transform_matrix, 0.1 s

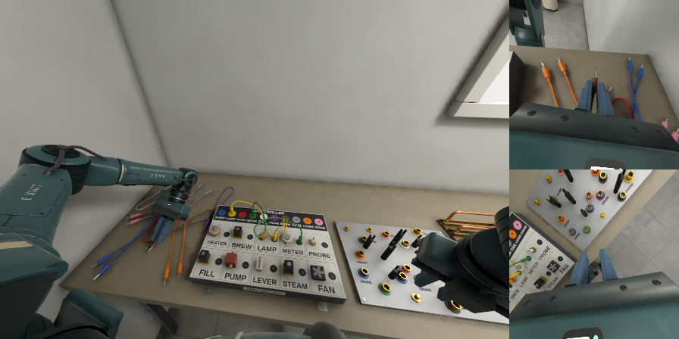R 349 -228 187, 24 -10 -97, -40 -92 0, 22. L 309 426 56, -79 6 -61, 4 100 4, 11. Base. Head 20 34. Camera 112 30 537, 78 28 -56, 34 -94 0
right matrix: 0.885 -0.399 0.240 0.349 -0.386 -0.917 -0.099 -0.228 0.259 -0.005 -0.966 0.187; gripper: 0.022
left matrix: -0.610 0.043 -0.791 0.309 -0.005 0.998 0.059 0.426 0.793 0.040 -0.609 0.056; gripper: 0.011
base: 0.000 0.000 0.000
head: 0.348 0.600

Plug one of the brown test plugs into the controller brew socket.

right matrix: 0.885 -0.399 0.240 0.350 -0.387 -0.917 -0.099 -0.229 0.259 -0.005 -0.966 0.186
left matrix: -0.689 -0.150 -0.709 0.343 -0.215 0.977 0.003 0.425 0.692 0.155 -0.705 0.080; gripper: 0.000
head: 0.346 0.600
